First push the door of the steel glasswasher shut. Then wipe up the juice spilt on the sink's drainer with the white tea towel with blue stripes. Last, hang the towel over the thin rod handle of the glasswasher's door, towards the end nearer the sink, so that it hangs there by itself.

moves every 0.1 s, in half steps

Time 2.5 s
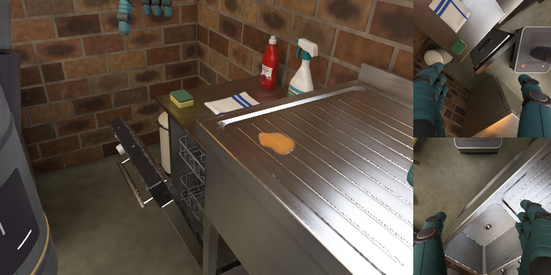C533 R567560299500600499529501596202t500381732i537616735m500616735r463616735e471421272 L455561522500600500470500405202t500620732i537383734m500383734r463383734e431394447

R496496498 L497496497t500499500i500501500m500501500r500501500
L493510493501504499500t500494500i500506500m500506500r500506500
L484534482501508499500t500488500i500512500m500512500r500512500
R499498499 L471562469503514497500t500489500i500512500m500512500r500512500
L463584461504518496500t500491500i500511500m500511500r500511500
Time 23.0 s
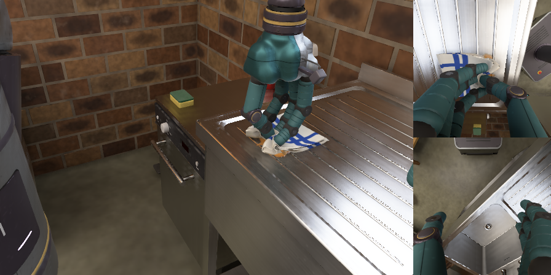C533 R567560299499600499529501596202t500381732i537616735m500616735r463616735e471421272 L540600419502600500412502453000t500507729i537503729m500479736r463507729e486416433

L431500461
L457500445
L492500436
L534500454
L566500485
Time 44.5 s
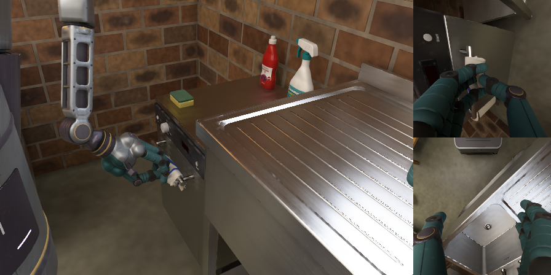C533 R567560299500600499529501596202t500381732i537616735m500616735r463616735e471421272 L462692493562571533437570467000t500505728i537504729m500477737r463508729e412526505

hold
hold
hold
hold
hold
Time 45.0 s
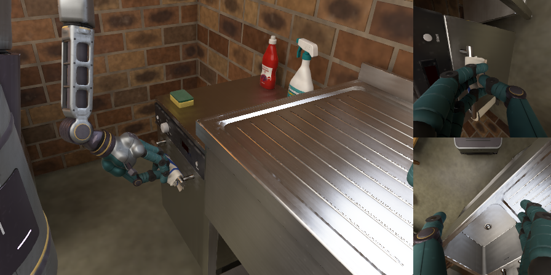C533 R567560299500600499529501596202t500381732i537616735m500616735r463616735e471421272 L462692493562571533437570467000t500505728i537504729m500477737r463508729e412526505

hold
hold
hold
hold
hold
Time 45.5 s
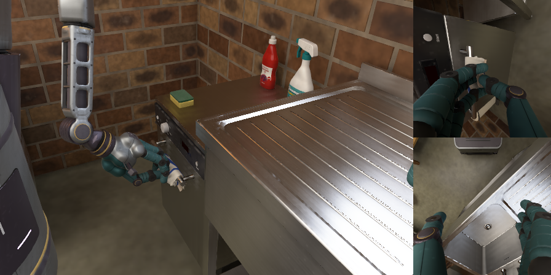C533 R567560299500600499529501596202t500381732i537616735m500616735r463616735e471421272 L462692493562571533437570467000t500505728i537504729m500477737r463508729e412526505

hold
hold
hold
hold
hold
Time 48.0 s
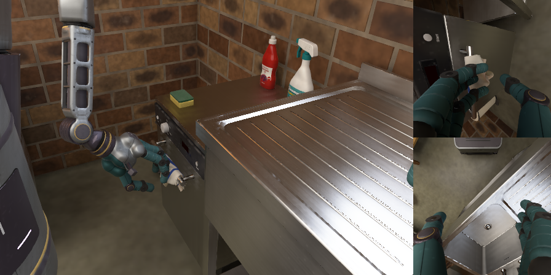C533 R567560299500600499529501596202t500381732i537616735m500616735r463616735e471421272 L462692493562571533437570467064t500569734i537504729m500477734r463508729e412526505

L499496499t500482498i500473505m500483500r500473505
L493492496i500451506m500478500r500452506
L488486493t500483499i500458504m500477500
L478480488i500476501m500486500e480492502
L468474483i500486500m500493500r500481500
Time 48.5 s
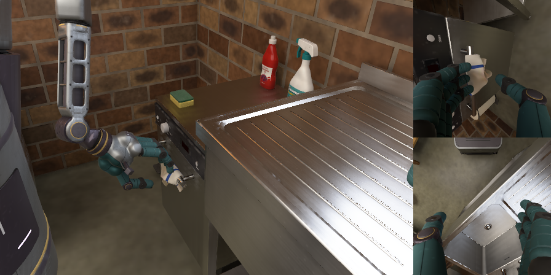C533 R567560299500600499529501596202t500381732i537616735m500616735r463616735e471421272 L459689491562571533437570467073t500553732i537457734m500451735r463461735e410525505

L455464479
L446454471
L437448465500500497500
L433444464
L432446465
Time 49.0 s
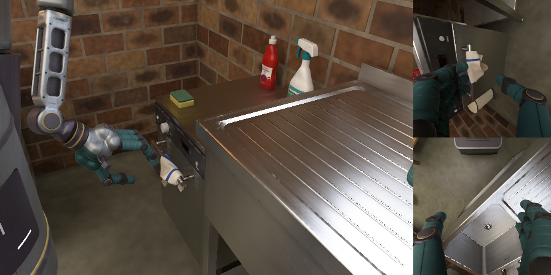C533 R567560299500600499529501596202t500381732i537616735m500616735r463616735e471421272 L444677484562571533437570467075t500553732i537450734m500450735r463450735e401518506

L437450468e480480502
L448458474e507492502
L462468480e511492503
L479482487
hold
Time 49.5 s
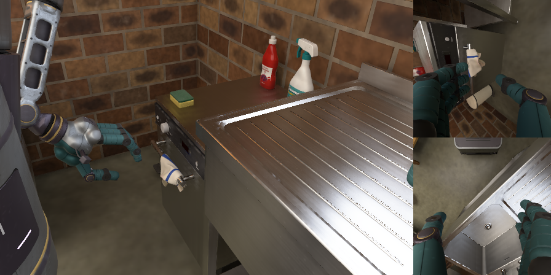C533 R567560299500600499529501596202t500381732i537616735m500616735r463616735e472421272 L434669478563571533437571467075t500553732i537450734m500450735r463450735e399514507

hold
hold
hold
hold
hold
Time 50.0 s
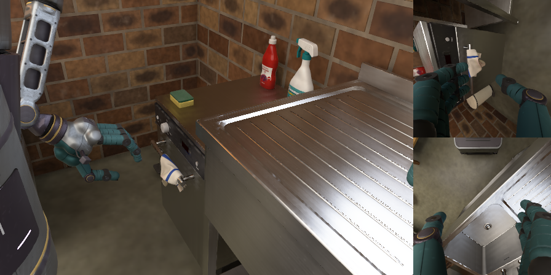C533 R567560299500600499529501596202t500381732i537616735m500616735r463616735e471421272 L434670478563571533437571467075t500553732i537450734m500450735r463450735e399515507

hold
hold
hold
hold
hold
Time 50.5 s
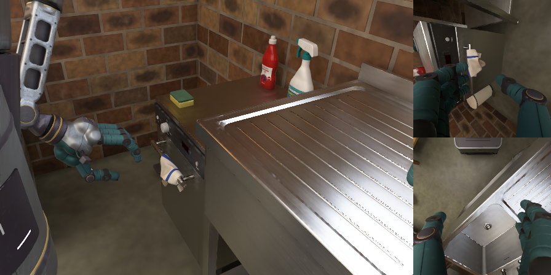C533 R567560299500600499529501596202t500381732i537616735m500616735r463616735e471421272 L434670478563571533437571467075t500553732i537450734m500450735r463450735e399515507

hold
hold
hold
hold
hold
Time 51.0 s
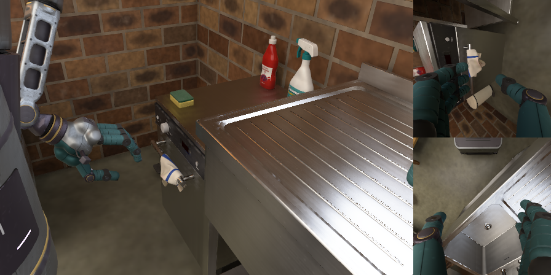C533 R567560299500600499529501596202t500381732i537616735m500616735r463616735e471421272 L434670478563571533437571467075t500553732i537450734m500450735r463450735e399515506

done
